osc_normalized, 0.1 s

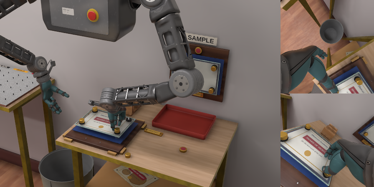R 55 -63 75, -1 1 -100, 99 12 0, 30, tips 14 24 124, 24 70 125, 6 70 125, -10 40 66. L 88 242 95, 0 -87 -50, 0 -50 87, 96, tips 15 12 123, 24 -106 124, 6 -106 125, -10 -41 66. Base. Camera -1231 -764 1025, 80 36 -47, 42 -91 1

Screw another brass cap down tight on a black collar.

[0.010, -0.027, 0.001, -0.003, -0.001, 0.109, 0.39, 0.000, 0.000, 0.000, 0.000, 0.000, 0.000, 0.000, 0.000, 0.000, 0.000, 0.000, 0.000, 0.000, 0.000, 0.000, 0.000, 0.000, 0.000, -1.00, 0.000, 0.000, 0.000, 0.000, 0.000, 0.000, 0.000, 0.000, 0.000, 0.000, 0.000, 0.000, 0.000, 0.000, 0.000]
